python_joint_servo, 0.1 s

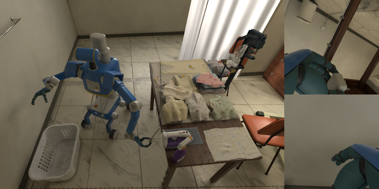R joints 35 61 -10 143 27 -97 140, 547 -229 801, 80 47 -37, 47 -88 -10, 96, tips 15 -12 123, 21 106 124, 4 106 125. L joints 34 71 -93 77 -3 -102 42, 359 709 453, -43 84 32, -86 -49 14, 29, tips 16 -23 124, 27 -67 125, 5 -69 125. Torso joints 216. Base. Camera 1040 904 1837, -64 -25 -73, -37 93 0
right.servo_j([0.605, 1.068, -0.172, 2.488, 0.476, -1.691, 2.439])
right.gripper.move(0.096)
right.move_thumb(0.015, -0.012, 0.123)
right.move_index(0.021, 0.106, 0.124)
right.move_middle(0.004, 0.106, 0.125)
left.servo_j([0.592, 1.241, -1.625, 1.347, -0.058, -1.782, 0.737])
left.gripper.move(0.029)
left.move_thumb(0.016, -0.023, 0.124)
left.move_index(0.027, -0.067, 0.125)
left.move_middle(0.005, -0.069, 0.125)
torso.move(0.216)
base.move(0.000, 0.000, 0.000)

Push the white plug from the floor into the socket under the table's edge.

right.servo_j([0.608, 1.069, -0.168, 2.486, 0.481, -1.691, 2.436])
left.servo_j([0.594, 1.247, -1.625, 1.359, -0.058, -1.787, 0.733])
left.gripper.move(0.014)
left.move_thumb(0.023, -0.067, 0.103)
left.move_index(0.020, -0.039, 0.113)
left.move_middle(0.004, -0.053, 0.118)
